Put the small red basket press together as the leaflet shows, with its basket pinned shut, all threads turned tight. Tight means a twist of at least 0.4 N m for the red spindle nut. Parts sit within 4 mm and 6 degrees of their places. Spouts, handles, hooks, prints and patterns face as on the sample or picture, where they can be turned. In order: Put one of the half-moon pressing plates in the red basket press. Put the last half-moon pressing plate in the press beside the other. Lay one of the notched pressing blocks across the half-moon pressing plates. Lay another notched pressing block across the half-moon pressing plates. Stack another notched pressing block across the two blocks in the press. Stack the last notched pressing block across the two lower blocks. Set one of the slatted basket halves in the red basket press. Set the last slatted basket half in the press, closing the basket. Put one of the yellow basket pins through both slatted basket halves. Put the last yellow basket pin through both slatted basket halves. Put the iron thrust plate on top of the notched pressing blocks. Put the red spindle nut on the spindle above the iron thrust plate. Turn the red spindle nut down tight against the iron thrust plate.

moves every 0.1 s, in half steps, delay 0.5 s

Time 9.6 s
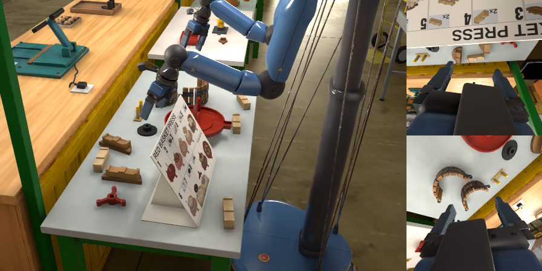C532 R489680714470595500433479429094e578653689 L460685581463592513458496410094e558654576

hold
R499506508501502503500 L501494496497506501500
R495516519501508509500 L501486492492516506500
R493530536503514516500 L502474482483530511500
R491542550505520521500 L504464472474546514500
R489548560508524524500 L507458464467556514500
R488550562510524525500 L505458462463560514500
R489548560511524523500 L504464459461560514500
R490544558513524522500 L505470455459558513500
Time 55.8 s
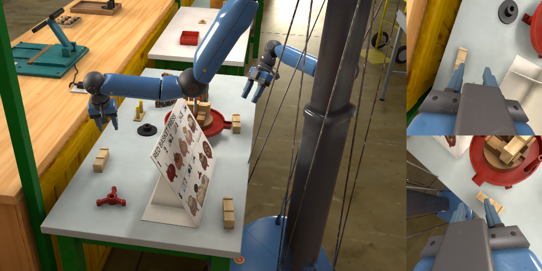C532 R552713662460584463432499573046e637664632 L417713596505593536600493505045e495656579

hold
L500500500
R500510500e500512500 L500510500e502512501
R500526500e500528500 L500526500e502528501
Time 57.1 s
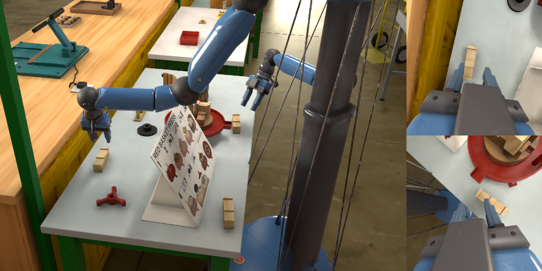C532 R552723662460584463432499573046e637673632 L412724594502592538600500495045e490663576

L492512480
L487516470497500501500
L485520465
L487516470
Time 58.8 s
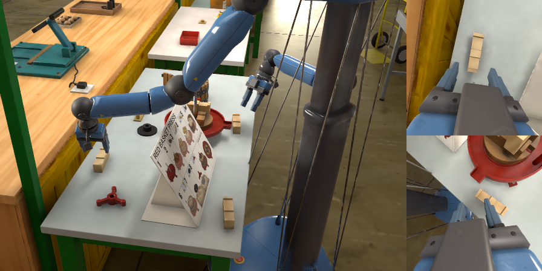C532 R552723662460584463432499573046e637674632 L408729585502593537600500495070e485660573

L502538507
L501524504
L501512503
L500502500
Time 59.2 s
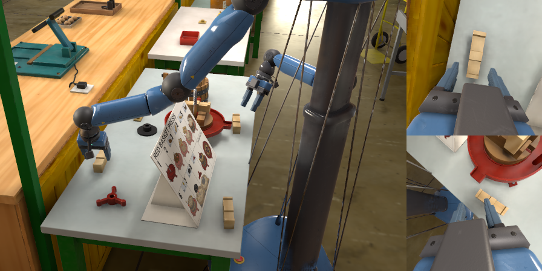C532 R552723662460584463432499573046e637674632 L408740587502592538600500494070e482658573

hold
hold
hold
L500500500500500500460
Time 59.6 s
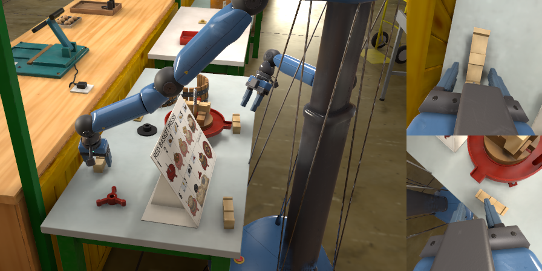C532 R552723662460584463432499573046e637674632 L408747589502593538600500494070e476653573

L500500500500500500460
L500498500500500500460
hold
L500500500500500500460
L500500500500500500460
L500500500500500500468
hold
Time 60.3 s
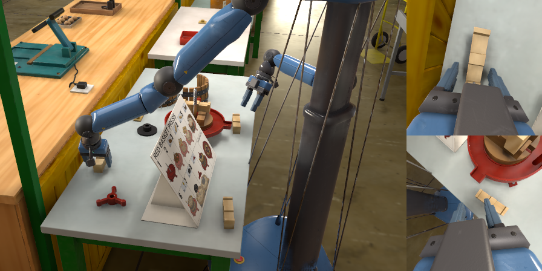C532 R552723662460584463432499573046e637674632 L408747589502593538600500494070e476653573

hold
hold
L500484500
L502466501
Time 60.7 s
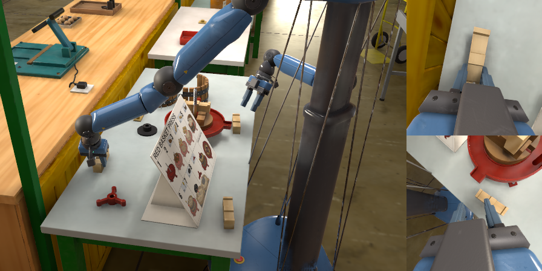C532 R552723662460584463432499573046e637674632 L408747589502593538600500494032e476653573

L509448510500496500500
L519434519500494500500
L533434539500490500500
L549438560502486501500
L560446570503484499500
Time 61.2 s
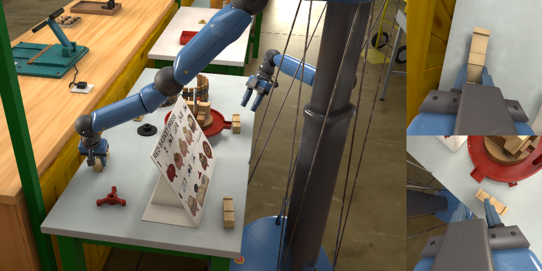C532 R552723662460584463432499573046e637674632 L408746589502593538600500494031e477654574

L565452574503484499500
L564456576503484499500
L563460578501486498500
L563460578501486498500
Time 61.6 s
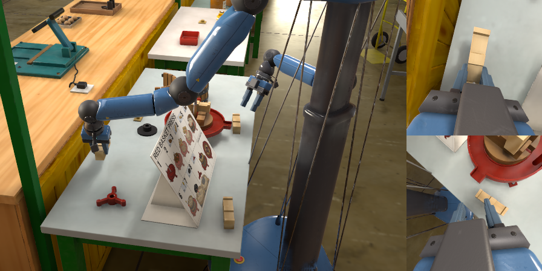C532 R552723662460584463432499573046e637674632 L412733593500593537600500499031e490664577

L564460576502484501500
L564460576502484501500
L564460576503486499500
L563458574501486498500
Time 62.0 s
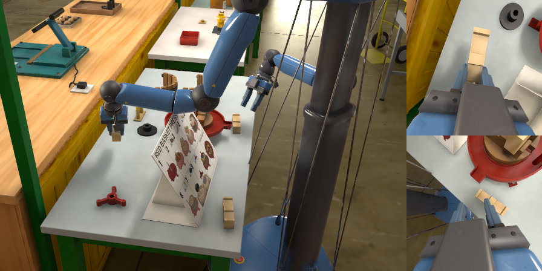C532 R552723662460584463432499573046e637674632 L425722609495593537599501512031e508671581

L565458574501484498500
L564460576502484501500
L562460575502486501500
L562460575501486498500
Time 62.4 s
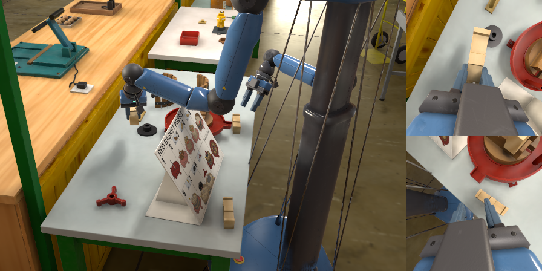C532 R552723662460584463432499573046e637674632 L439714626490593536597501523031e521674584

L564464576501484498500
L566466577503484499500
L566468577502486501500
L566470577500486500500
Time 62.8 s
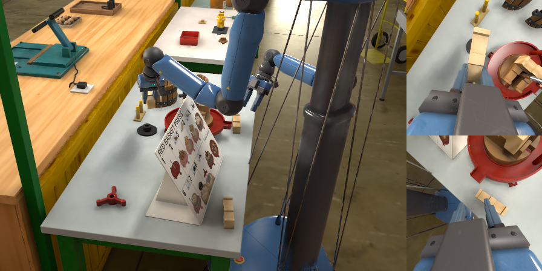C532 R552723662460584463432499573046e637674632 L453705642486593535594501535031e527675584

L566474577501484498500
L562476571503486499500
L554480562500488500500
L539486546500492500500
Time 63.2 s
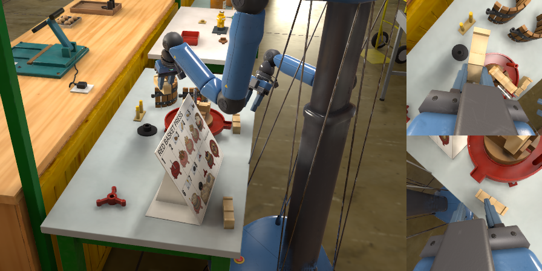C532 R552723662460584463432499573046e637674632 L467697659483593533589500546031e528675587

L524492528503494499500
L512496513
hold
L500498500
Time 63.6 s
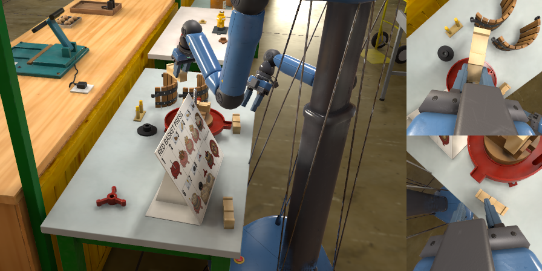C532 R552723662460584463432499573046e637674632 L481691675479593531583501556031e528674595

hold
hold
B500498504
B501493513
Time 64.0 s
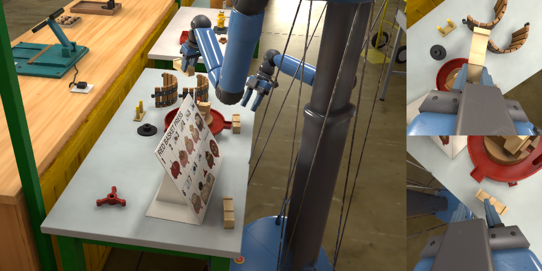C532 R552723662460584463432499573046e637674632 L488689683477593530580500560031e528673600

B502486524
B503479535
B505473545
B506469555
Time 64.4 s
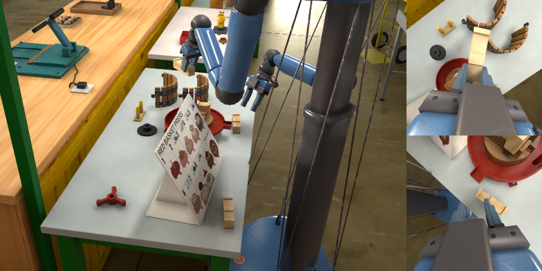C532 R552723662460584463431499573046e637674632 L488689683477592531580500560031e528673600

B507465562
B507461568
B508459573
B509458577
